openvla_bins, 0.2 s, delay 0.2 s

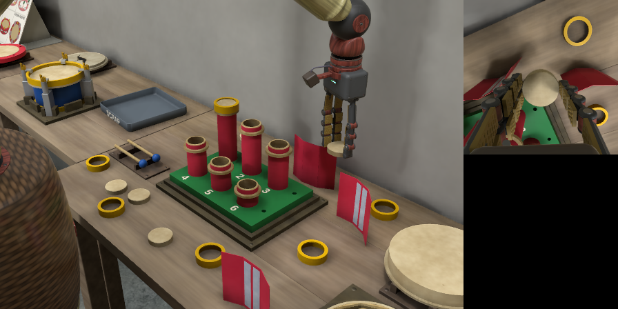R 239 -26 1190, 3 87 50, 39 45 -81, 52. Base. Camera 732, -2 -87 -50

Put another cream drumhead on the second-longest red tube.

95 112 135 128 145 137 100 128 128 128
